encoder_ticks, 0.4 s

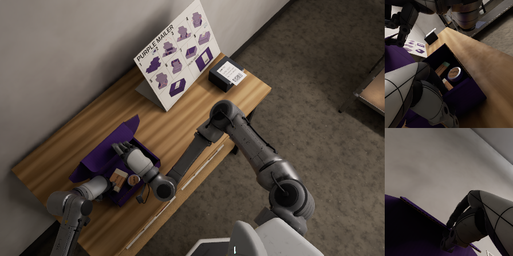R joints 63 37 -97 108 -44 -97 113, 654 -45 203, 93 0 -36, 36 0 93, 0, tips 18 42 124, 19 61 122, 7 48 68, -11 46 60. L joints 52 45 -55 101 91 -57 -36, 608 75 43, 1 -10 -99, -1 99 -10, 2, tips 17 -33 122, 20 -54 121, 7 -50 67, -11 -46 60. Torso joints 782. Base. Camera 170 115 1303, 27 -33 -90, -74 -67 2
2767,2470,943,3272,1551,940,3335,0,18,42,124,19,61,122,7,48,68,-11,46,60,2642,2561,1418,3201,3086,1401,1635,2,17,-33,122,20,-54,121,7,-50,67,-11,-46,60,782,0,0,2048

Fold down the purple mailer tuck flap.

2765,2469,941,3267,1556,950,3339,0,20,54,118,21,50,118,7,48,68,-11,45,61,2635,2557,1419,3188,3096,1402,1619,0,18,-45,118,22,-47,117,7,-49,68,-11,-45,61,781,0,0,2048
